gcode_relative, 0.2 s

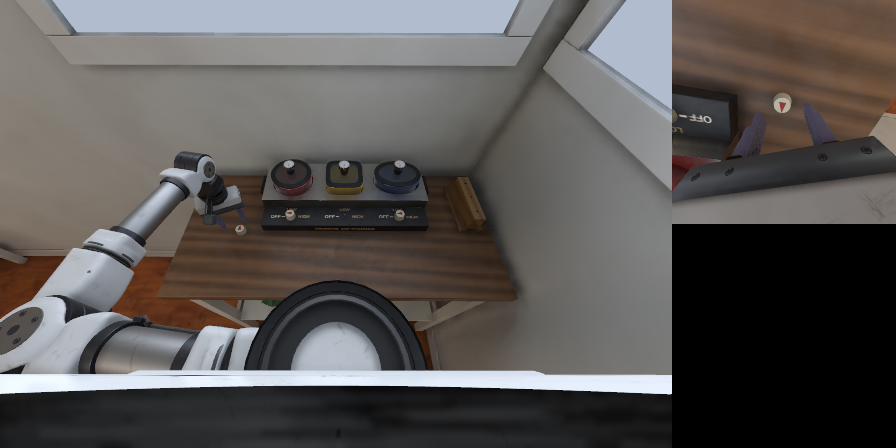R 630 320 865, 0 -1 -100, -39 92 -1, 53. Base. Head 0 57. Camera 240 0 1453, 54 0 -84, 0 -100 0

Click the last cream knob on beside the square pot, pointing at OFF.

G91 G1 X0.7 Y0.2 Z-1.3 A0.0 B-0.2 C-1.8 S52.9
